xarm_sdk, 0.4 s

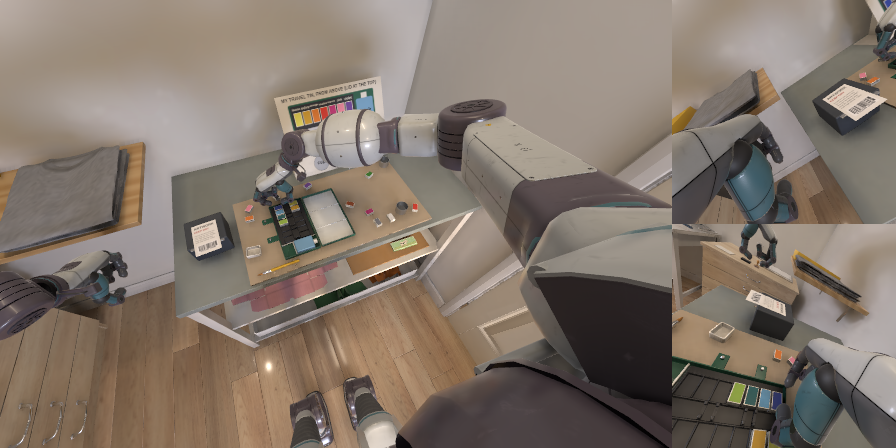R 690 13 40, -6 -1 -100, 21 98 -2, 16, tips 24 32 133, 26 83 135, 9 55 86. L 483 440 112, -1 0 -100, -100 -8 1, 17, tips 24 -32 133, 26 -84 135, 8 -54 93. Camera 100 -22 733, 53 -17 -83, -31 -95 0
right.set_servo_cartesian([689.6, 13.2, 39.9, -178.7, -3.1, 168.0])
right.set_gripper_position(117)
right.move_thumb(24.2, 32.1, 133.2)
right.move_index(26.1, 82.9, 135.3)
right.move_middle(8.7, 54.9, 85.6)
left.set_servo_cartesian([482.5, 440.4, 111.9, 179.6, -0.1, -85.5])
left.set_gripper_position(120)
left.move_thumb(24.3, -32.0, 132.9)
left.move_index(25.7, -84.0, 134.9)
left.move_middle(8.4, -54.4, 92.9)

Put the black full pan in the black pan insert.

right.set_servo_cartesian([698.1, 12.0, 44.4, -178.1, -2.6, 143.8])
right.set_gripper_position(113)
right.move_thumb(24.2, 33.0, 133.2)
right.move_index(25.6, 83.3, 135.2)
right.move_middle(8.7, 54.3, 92.1)
left.set_servo_cartesian([482.6, 440.7, 111.8, 179.6, 0.0, -85.5])
left.set_gripper_position(123)
left.move_thumb(24.2, -31.7, 133.0)
left.move_index(25.7, -84.2, 134.9)
left.move_middle(8.4, -54.4, 92.8)
